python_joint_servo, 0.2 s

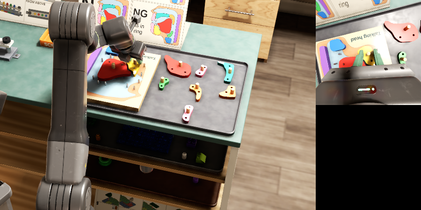R joints -33 43 79 -21 30 34, 665 268 58, 50 11 -86, 23 -97 1, 30. Torso joints 361. Base. Camera -416 -621 1168, 59 43 -69, 60 -80 2
arm.servo_j([-0.568, 0.755, 1.387, -0.358, 0.519, 0.601])
arm.gripper.move(0.030)
torso.move(0.361)
base.move(0.000, 0.000, 0.000)

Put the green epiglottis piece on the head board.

arm.servo_j([-0.569, 0.752, 1.386, -0.357, 0.523, 0.600])
